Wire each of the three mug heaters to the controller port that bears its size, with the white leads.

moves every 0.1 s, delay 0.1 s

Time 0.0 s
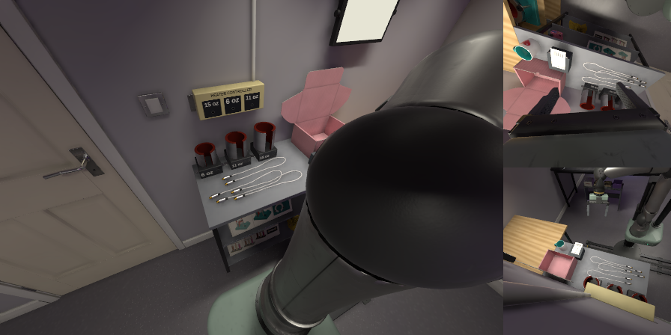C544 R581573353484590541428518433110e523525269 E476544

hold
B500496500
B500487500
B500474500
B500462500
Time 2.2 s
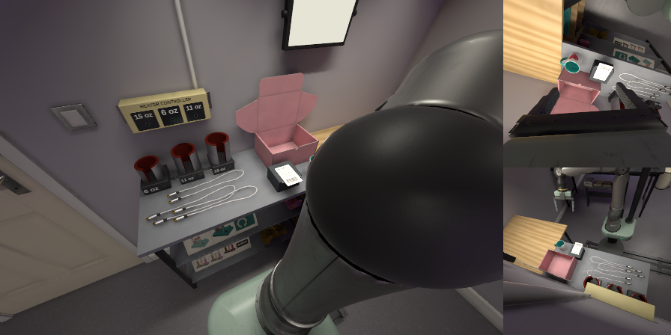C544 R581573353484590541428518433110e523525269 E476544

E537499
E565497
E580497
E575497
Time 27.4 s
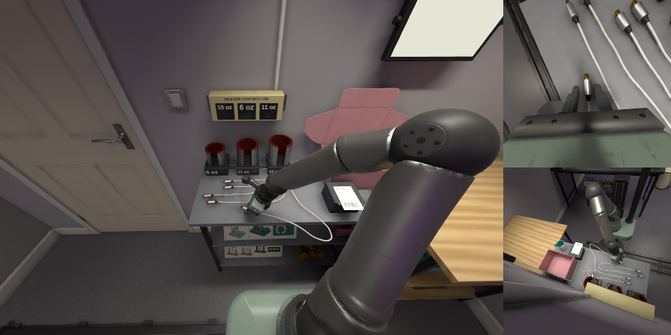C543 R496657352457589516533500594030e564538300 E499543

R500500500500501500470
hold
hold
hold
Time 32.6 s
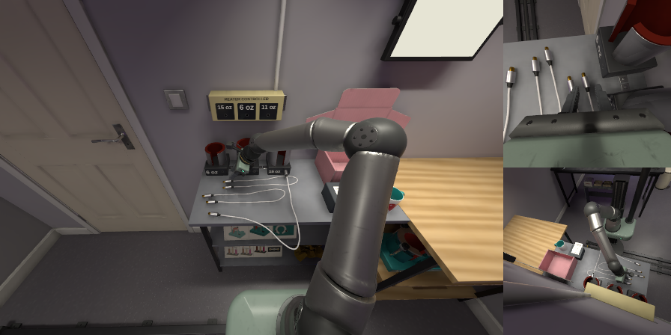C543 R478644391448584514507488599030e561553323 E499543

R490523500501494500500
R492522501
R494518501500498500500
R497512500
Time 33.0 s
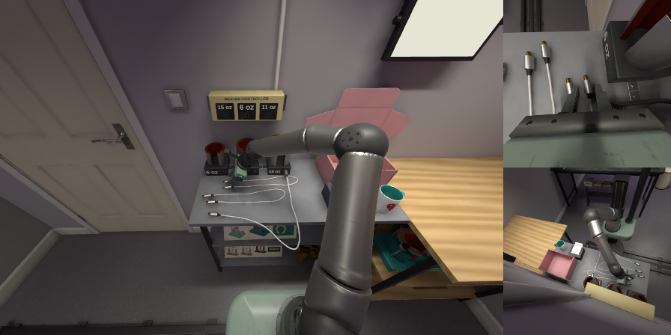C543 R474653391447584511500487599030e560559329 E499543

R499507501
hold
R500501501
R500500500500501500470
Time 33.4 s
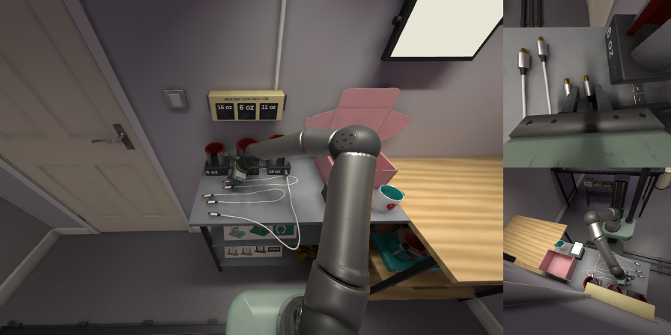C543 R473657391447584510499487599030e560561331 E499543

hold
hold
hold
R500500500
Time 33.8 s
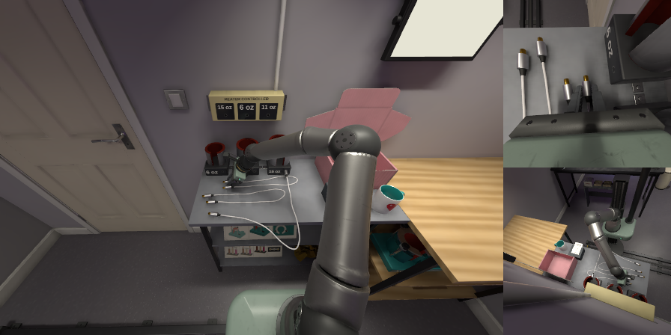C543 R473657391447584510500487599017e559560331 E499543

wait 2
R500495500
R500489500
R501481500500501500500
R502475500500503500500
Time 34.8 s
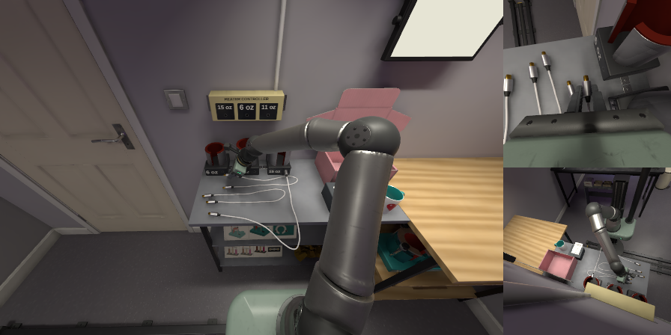C543 R476644391449584519517489598017e559552322 E499543

R516495498498526501500
R516495497498526501500
R517494497498526501500
R518495497498526501500
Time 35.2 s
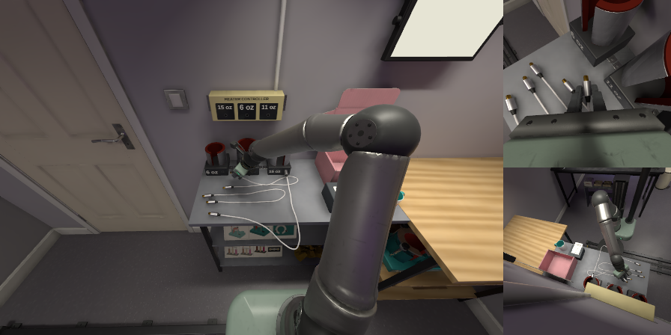C543 R483642390457583535554492584017e552541311 E499543

R518499496499526501500
R519502496499526501500
R520506496498526501500
R521509495498526501500
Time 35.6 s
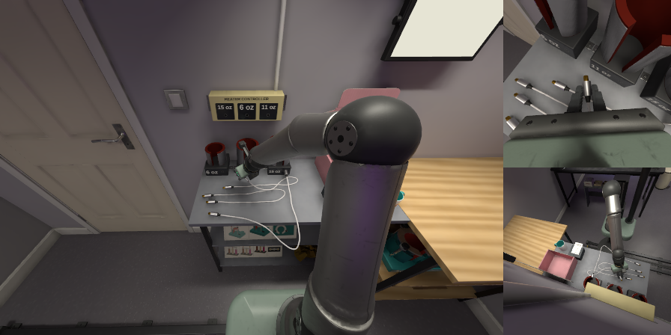C543 R492642388472584547583496556017e539534300 E499543

R521510495498525501500
R520510495498524501500e468499489
R519511497499523501500e469502493
R517511501499521501500
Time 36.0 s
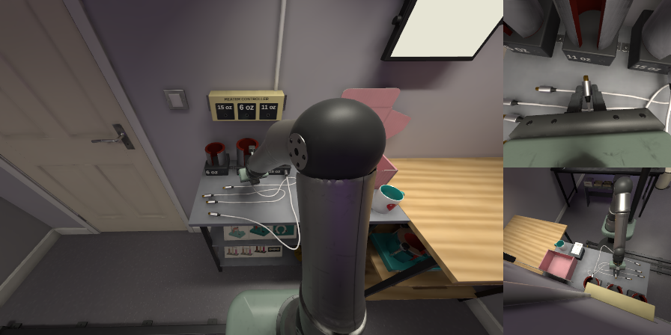C543 R500647386489585552598499521017e525532294 E499543

R512510507499515500500
R507509513499508500500
R503507513500503500500
R501505509
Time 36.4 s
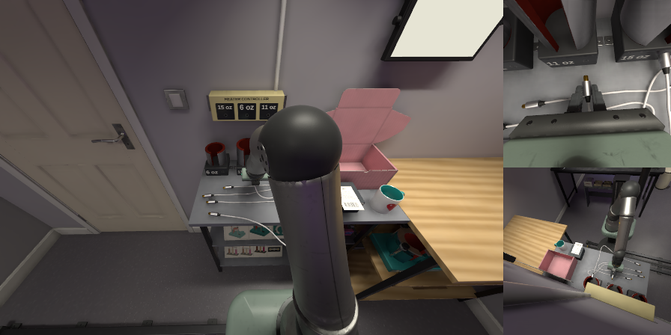C543 R505651389499585552600500502017e516535296 E499543

R500502504
hold
R500500500
hold
hold
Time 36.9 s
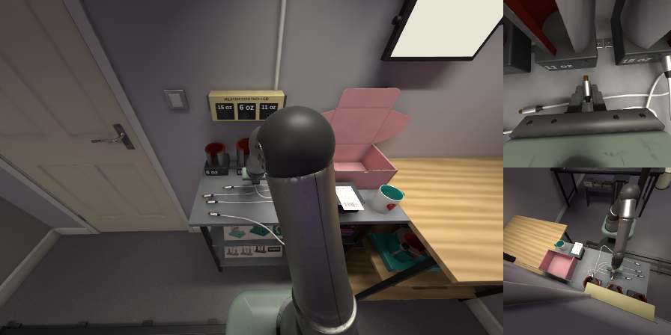C543 R505652391499585553600500502017e515536298 E499543

hold
R500500503
R500500507
R500500510500501500500
R499499511
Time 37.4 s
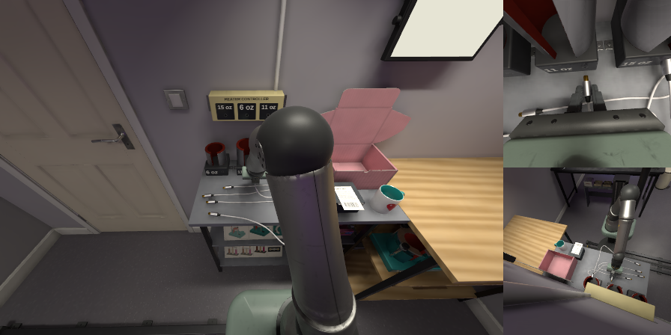C543 R505652393499585553600500502017e515537299 E499543

R499500510
R500500509
R500500506
R500499504
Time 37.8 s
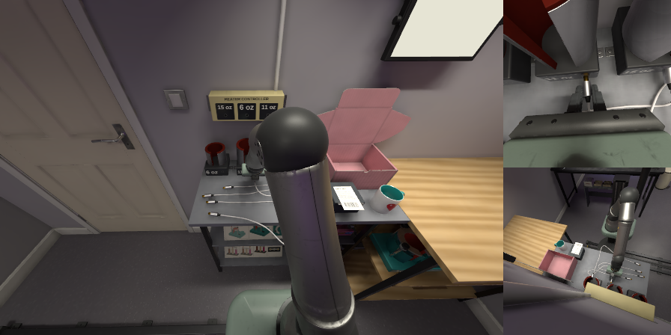C543 R505652397499585553600500501017e515538302 E499543

hold
hold
hold
R499500505
R499500509
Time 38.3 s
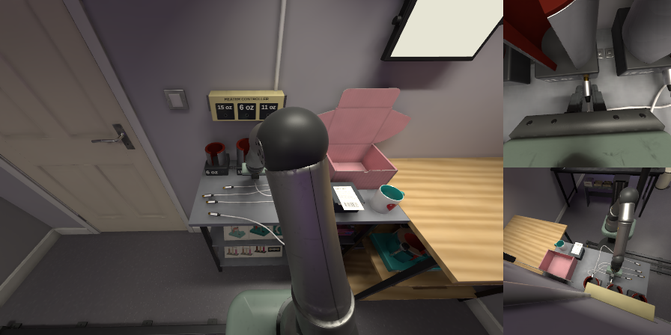C543 R505652398499585552600500501017e515539303 E499543

R499500510
R500500510
R500500511
R500500509
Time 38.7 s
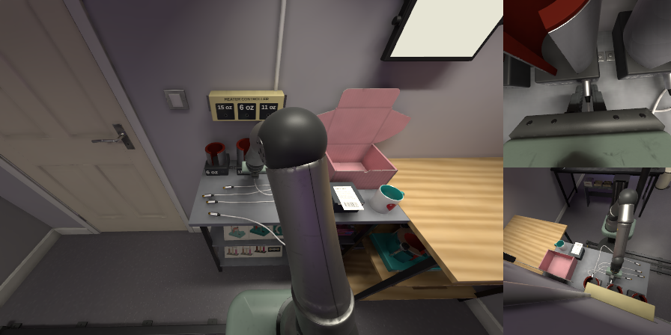C543 R505652400499586552600500501017e516539305 E499543

hold
hold
R500500503
R500500499
R500499498
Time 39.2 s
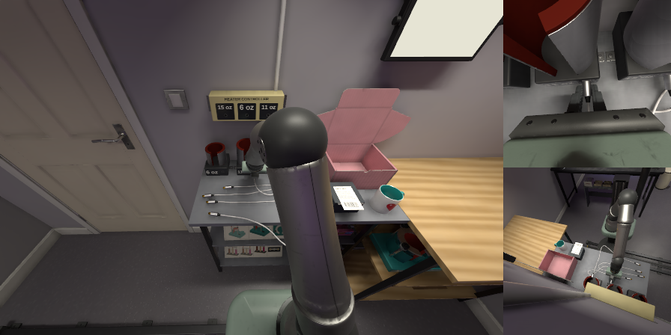C543 R505652400499586552600500502017e516539305 E499543

hold
hold
R500500500
hold
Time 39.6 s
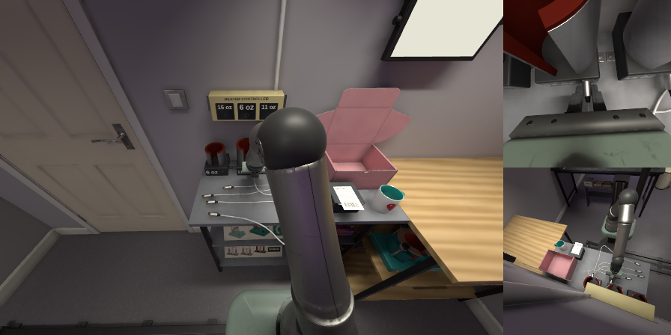C543 R505652400499585553600500501017e515539304 E499543

hold
hold
R500500500500500500513
hold
hold
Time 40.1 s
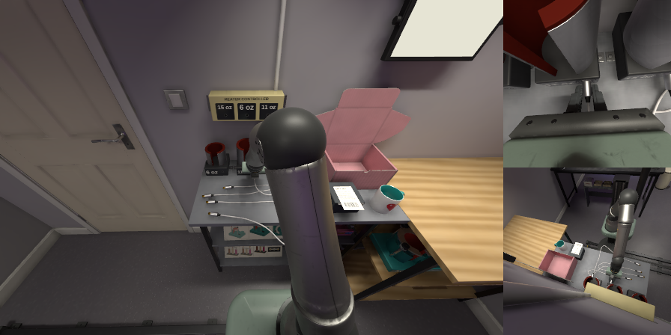C543 R505652400499585553600500501029e515539304 E499543

hold
R500498499
R500493497
R499487496500499500500
R498481496500496500500
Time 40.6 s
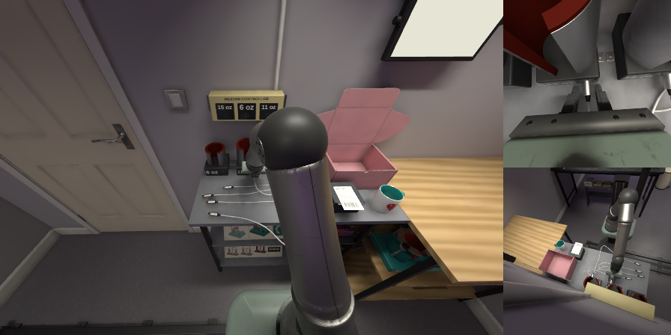C543 R505650400499585553600500501030e516539303 E499543

R495479495500491500500
R490483493500484500500
R487489493499478499500
R485491493499475500500
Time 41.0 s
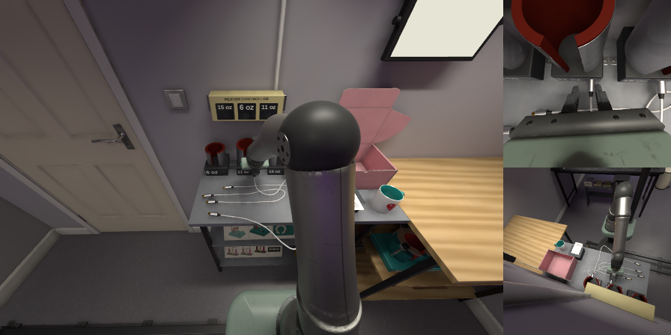C543 R502642397492585552599500516030e524535299 E499543

R484491493500474501500
R484491492500473500500
R483492492500472500500
R484494492500472501500
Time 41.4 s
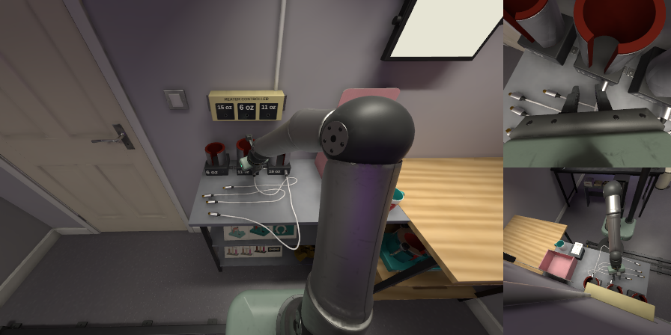C543 R495638394473585545585499553030e539534301 E499543

R486497491500473501500
R486500492499473500500
R487503492499472500500
R489504492500472501500
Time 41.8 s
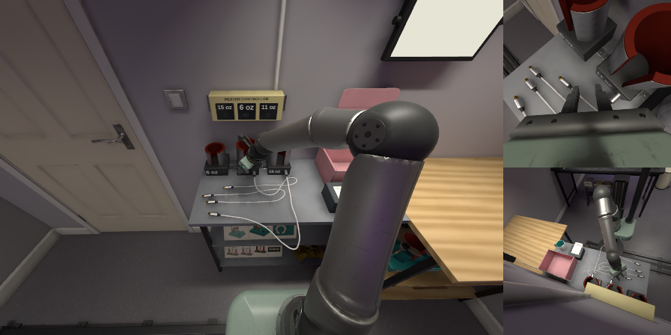C543 R489636390457585530556499583030e552538306 E499543

R490504492500473501500
R489504492500474500500
R489506492500476500500
R490509492499482500500
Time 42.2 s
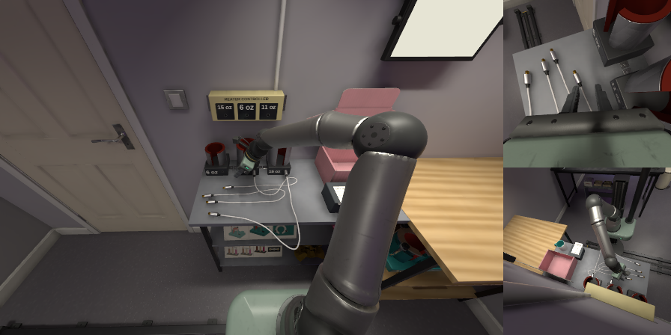C543 R484638386449585509517499599030e561546315 E499543

R490511494499489500500
R492510495
R495507497
R498504499
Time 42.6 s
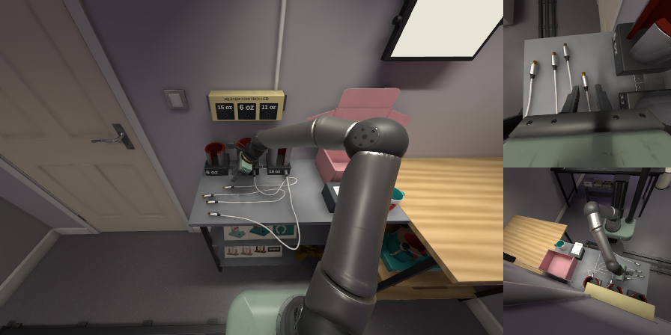C543 R480642383448585499498500600030e561552321 E499543

R499502500500500500500
hold
hold
R498505499500498500500
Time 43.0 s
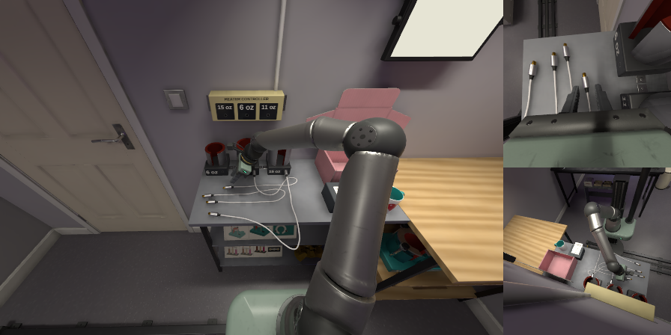C543 R479643383448585499498500600030e561552322 E499543

R496512498500496499500
R493519498500495499500
R491522497500494499500
R493522498500495499500
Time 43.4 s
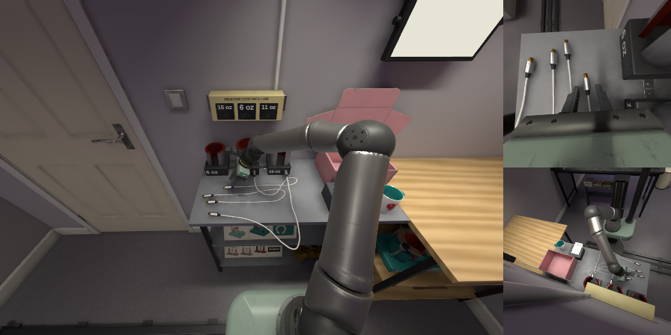C543 R477650382449586496492500600030e560555325 E499543

R496519499
R497512500
R498507500
R500503500
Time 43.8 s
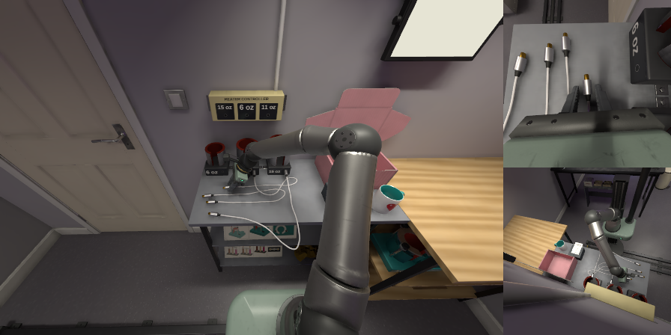C543 R475657382450586494488500599030e559559330 E499543

hold
hold
R500500500500500500470
hold
hold
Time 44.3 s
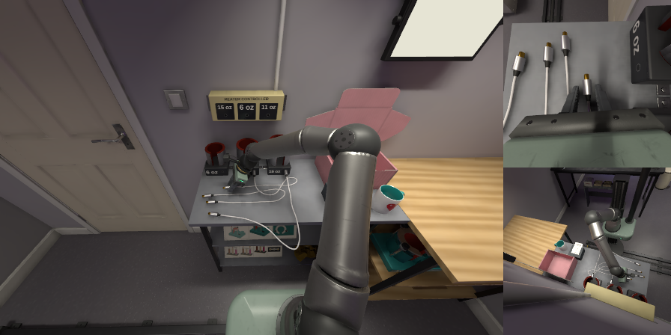C543 R475657382450586494489500599021e558560330 E499543

hold
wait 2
R500495500
R500488500
R500477501500501500500
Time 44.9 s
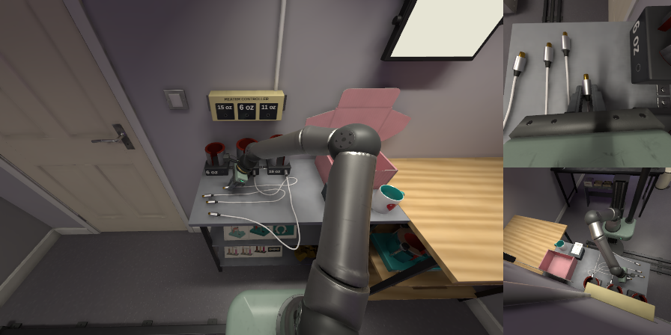C543 R475657382450586494489500599016e558559330 E499543

R501468501500504500500
R503460502500510500500
R505456504500516500500
R507452506500522500500
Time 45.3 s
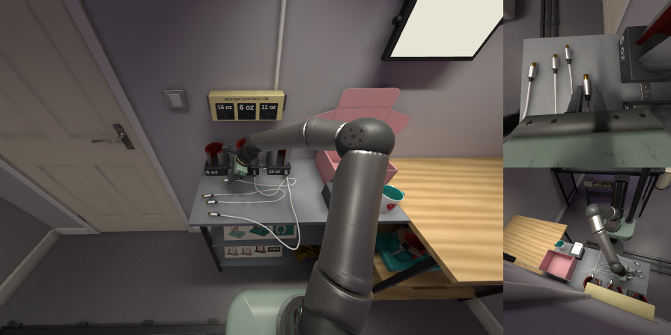C543 R475643382449586498497500600016e558551322 E499543

R508450506500525500500
R509450506500526500500
R509450506500527500500
R510450506500527500500
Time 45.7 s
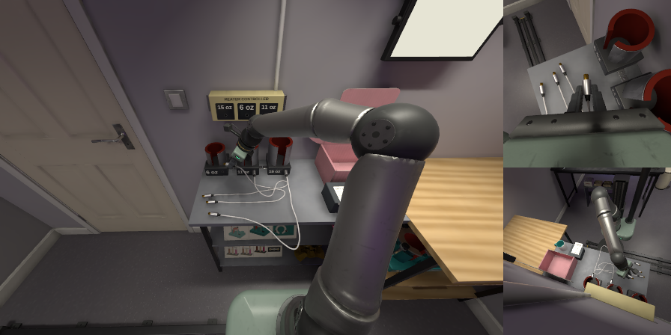C543 R479621385452586517533500594016e552537304 E499543

R511451506500527500500
R517457509500527500500
R524464511501526500500
R533473514501526500500
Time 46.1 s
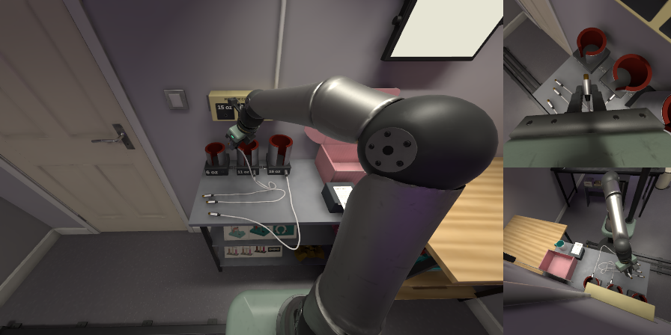C543 R485600388463586535569500572016e543529288 E499543

R540479515500527500500
R543483517500527500500
R544484517500527500500
R541485516500526500500
